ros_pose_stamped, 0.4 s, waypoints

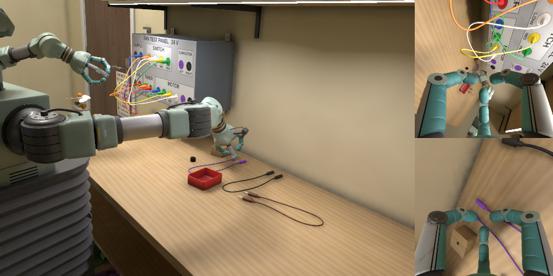R 755 -290 48, 58 -17 -80, -76 23 -60, 25, tips 0 -20 133, 18 10 133, -18 11 133. L 553 212 302, 69 -53 -49, 70 31 65, 24, tips 0 20 133, 17 -10 133, -18 -10 133. Base. Camera -361 -955 533, 77 56 -31, 60 -80 5
right_pose: {position: {x: 0.7549, y: -0.2905, z: 0.0484}, orientation: {x: -0.565, y: 0.761, z: -0.253, w: 0.191}}
right_gripper: {position: 0.0249}
right_thumb: {thumb_x: 0.0000, thumb_y: -0.0202, thumb_z: 0.1330}
right_index: {index_x: 0.0176, index_y: 0.0099, index_z: 0.1330}
right_middle: {middle_x: -0.0180, middle_y: 0.0105, middle_z: 0.1330}
left_pose: {position: {x: 0.5533, y: 0.2116, z: 0.3020}, orientation: {x: 0.586, y: 0.635, z: 0.045, w: 0.502}}
left_gripper: {position: 0.0243}
left_thumb: {thumb_x: 0.0000, thumb_y: 0.0200, thumb_z: 0.1329}
left_index: {index_x: 0.0172, index_y: -0.0103, index_z: 0.1331}
left_middle: {middle_x: -0.0175, middle_y: -0.0103, middle_z: 0.1327}
base: {forward: 0.0000, left: 0.0000, turn_left: 0.000}

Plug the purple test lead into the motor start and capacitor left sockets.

right_pose: {position: {x: 0.7855, y: -0.3080, z: 0.0106}, orientation: {x: -0.577, y: 0.753, z: -0.251, w: 0.194}}
right_gripper: {position: 0.0248}
right_thumb: {thumb_x: 0.0000, thumb_y: -0.0202, thumb_z: 0.1329}
right_index: {index_x: 0.0181, index_y: 0.0102, index_z: 0.1326}
right_middle: {middle_x: -0.0184, middle_y: 0.0105, middle_z: 0.1331}
left_pose: {position: {x: 0.5535, y: 0.2117, z: 0.3018}, orientation: {x: 0.586, y: 0.635, z: 0.044, w: 0.502}}
left_gripper: {position: 0.0241}
left_index: {index_x: 0.0174, index_y: -0.0104, index_z: 0.1332}
left_middle: {middle_x: -0.0174, middle_y: -0.0103, middle_z: 0.1327}
base: {forward: 0.0000, left: 0.0001, turn_left: 0.000}
